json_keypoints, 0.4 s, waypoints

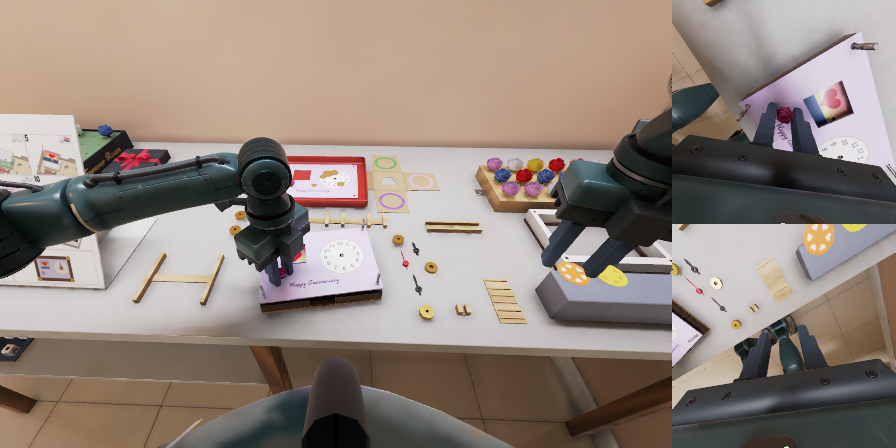R 335 -290 180, 1 0 -100, -34 -94 0, 36. L 412 95 50, -4 3 -100, 81 -59 -5, 20. Base. Head 0 44. Camera 111 0 458, 72 0 -69, 0 -100 0
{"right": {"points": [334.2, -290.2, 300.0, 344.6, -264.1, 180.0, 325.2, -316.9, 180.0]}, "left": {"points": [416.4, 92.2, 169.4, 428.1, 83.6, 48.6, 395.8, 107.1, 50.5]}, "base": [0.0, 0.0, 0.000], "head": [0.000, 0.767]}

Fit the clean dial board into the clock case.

{"right": {"points": [334.2, -290.2, 299.9, 344.6, -264.1, 179.9, 325.3, -316.9, 180.0]}, "left": {"points": [416.2, 92.2, 165.0, 425.5, 85.3, 44.3, 397.7, 105.6, 45.9]}, "base": [0.0, -0.1, 0.000]}
